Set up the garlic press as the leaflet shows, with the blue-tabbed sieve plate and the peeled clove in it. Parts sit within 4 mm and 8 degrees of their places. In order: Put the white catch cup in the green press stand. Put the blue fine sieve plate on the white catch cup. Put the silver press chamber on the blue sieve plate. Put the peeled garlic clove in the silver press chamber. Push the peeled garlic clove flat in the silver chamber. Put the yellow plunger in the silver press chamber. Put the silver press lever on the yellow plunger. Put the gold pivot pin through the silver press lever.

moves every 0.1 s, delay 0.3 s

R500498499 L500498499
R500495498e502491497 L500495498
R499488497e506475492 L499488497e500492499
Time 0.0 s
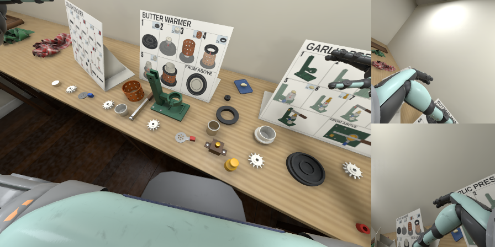C559 R579544310411510544543489590081t513490603i518589604m503590605e623582209 L426516338573504568567511427080t513510603i518411604m503411605e368569259

R499480497501500500500e507462490 L499480496501500500500e501484499
R500475497e507458492 L500475497e500478500
R500474498e506460495 L500474498e500476501
R500478500e504466496 L500478499e500479501
R500481501e502470497 L500481500e501481500
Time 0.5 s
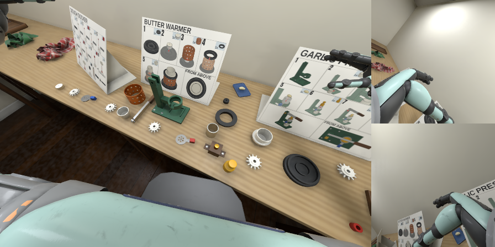C558 R579543312411509544543488590081t513490603i518589604m503590605e626578209 L426515340573503568567511427080t513510603i518411604m503411605e368570261

R500483500e502472497 L500482501e501483500
R501486500e501476496 L500486501e502487500
R501494500499500500500e500484497 L500494500499500500500e503495499
hold
hold
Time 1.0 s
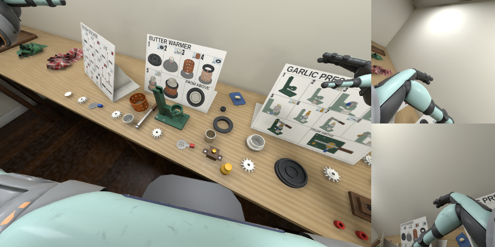C556 R580544316411509544543488590081t513490603i518589604m503590605e629570210 L427515344573503568567511427080t513510603i518411604m503411605e369570266

L500499500
hold
L499500499t500498501i500502501m500503500
R499498499 L496510499498501502500t500495501i500505501m500505500
L493523500496501503500t500496501m500505500
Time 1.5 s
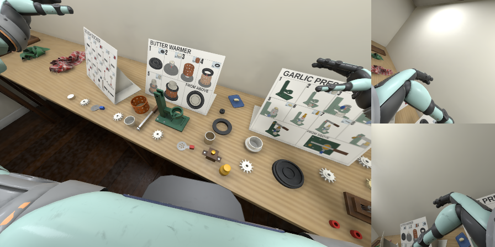C556 R581546317411510544543489590081t513490603i518589604m503590605e629569211 L428518346573504568567511427080t513510603i518411604m503411605e370572266

L490535500495502504500t500495500i500505500m500505500
L489545499493502506500t500494501i500502501m500501500
L489549498492502507500t500486502i500508502m500504501
L490550496492503506500t500497500i500502500m500501500
L492550493492503506500t500493501i500506500m500504500
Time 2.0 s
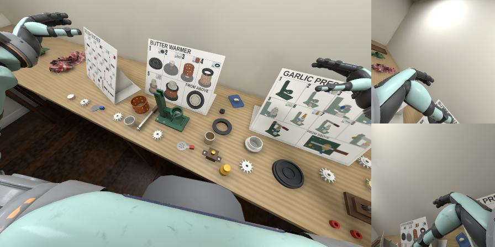C556 R581546317411510544543489590081t513490603i518589604m503590605e629569211 L424531346575512565565510424074t513504604i518418605m503417605e371579261

L495550491492502507500t500489500i500507500m500505500
L496550491492502507500t500506499i500496499m500499500
L496550492492503506500i500494499m500498500
L495551494491503506500
L494551496491502507500
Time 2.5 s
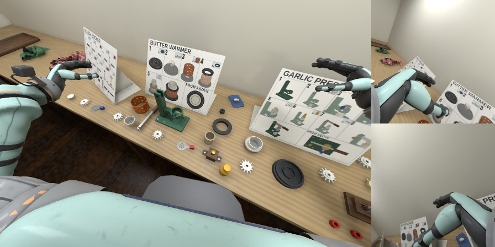C556 R581546317411510544543489590081t513490603i518589604m503590605e629569211 L420561343575531559560506421055t513492606i518426607m504421606e375589243

L493551497493502506500
L493552497495502504500e512511485
L493552497
L494551496
L494546496
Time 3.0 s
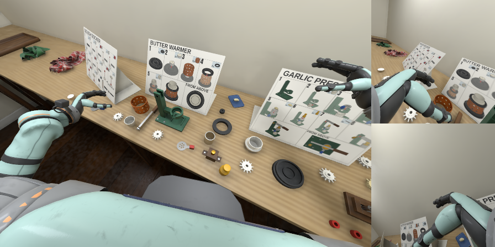C556 R581546317411510544543489590081t513490603i518589604m503590605e629569211 L417591340573546550556501417071t513503605i518419606m504419605e379593231

L494540497
L496530498
L497520499
L498509499
hold
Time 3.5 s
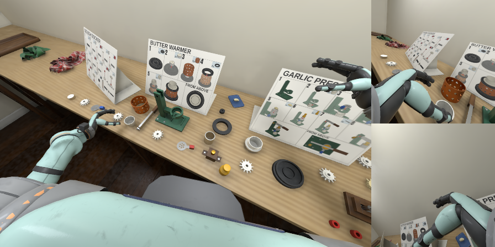C556 R581546317411510544543489590081t513490603i518589604m503590605e629569211 L414617339573548549556501417071t513503604i518419605m504419605e386599225

L500499500
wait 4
L500498500
L500497500
hold
hold
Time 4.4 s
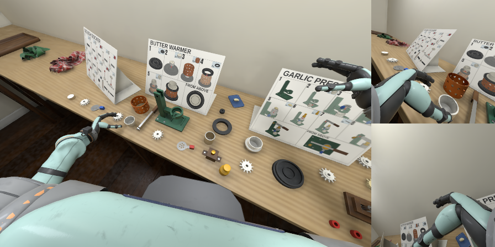C556 R581546317411510544543489590081t513490603i518589604m503590605e629569211 L413621338573548549556500417071t513503604i518419605m504419605e386599224

hold
L507508504t500499500
L515517507499500500500t500491501i500505501m500503500
L517518508t500498500i500502500m500502500
L515515508t500493501i500504501m500502500
L512511507t500484500i500510501m500505500
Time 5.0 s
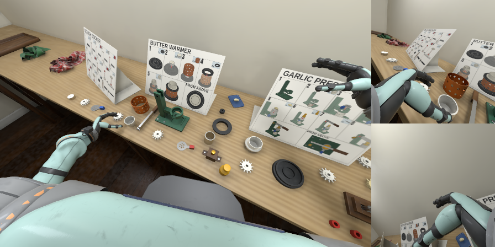C556 R581546318411510544543489590081t513490603i518589604m503590605e629569211 L415623339573548549556500417071t513503604i518419605m504419605e388601225

L509507506t500499500i500499500m500501500
L505503503t500495500i500503500m500503500
L501500501t500511499i500495499m500498500
Lt500508499i500497499
hold
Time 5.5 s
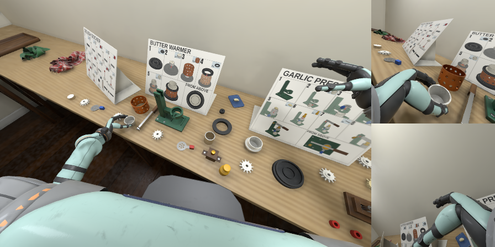C556 R581546317411510544543489590081t513490603i518589604m503590605e629569211 L422631343573548549556500417053t513490606i518426607m504423605e395608229

Lt500500499i500500499m500503500
Lt500496500i500503500m500505500
Lt500495500i500504500
Lt500494500i500505500m500505500
Li500504500m500505500
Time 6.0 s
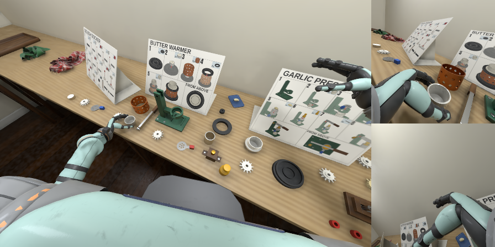C556 R581546317411510544543489590081t513490603i518589604m503590605e629569211 L423631344573548549556500417064t513499604i518422605m504422606e396609230

Lt500495500i500505500m500505500
Lt500495500i500505500m500505500
Lt499500500i500505500m500500499
Lt500496500i500501500m500501499
Lt500490499i500504499m500503499
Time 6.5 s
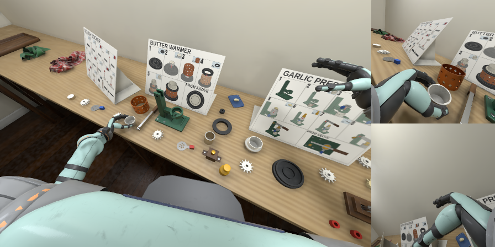C556 R581546317411509544543489590081t513490603i518589604m503590605e629569211 L423631344573548549556500417050t513492604i518429605m504430606e396609230

Lt501483498i500508499m500505499
hold
Lt501484498i500511499m500507499
Le487491502
Le474481505
Le472478507
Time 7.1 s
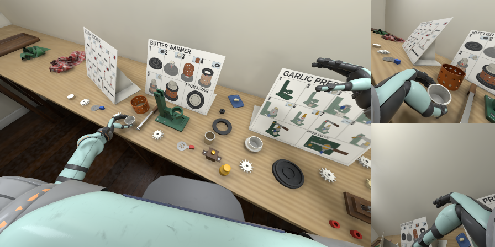C556 R581546317411510544543489590081t513490603i518589604m503590605e629569211 L423631344573548549556500417047t513490604i518430605m504431605e396609230

L500499499500500500500e476479508
Le480481508
L500498499e483482508
L502489498e488486505
L507477497e492490500
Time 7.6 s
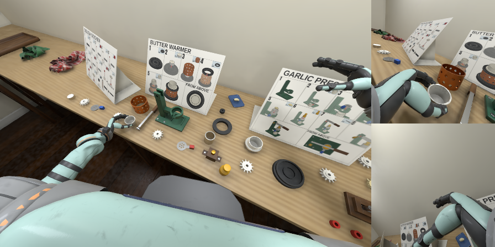C556 R581546317411510544543489590081t513490603i518589604m503590605e629569211 L423631343572549549556500417047t513490604i518430605m504431605e385600232

L518470492
L530466487
L538468487500499500500
L542473491500497500500
L546486500500492500500e544543510
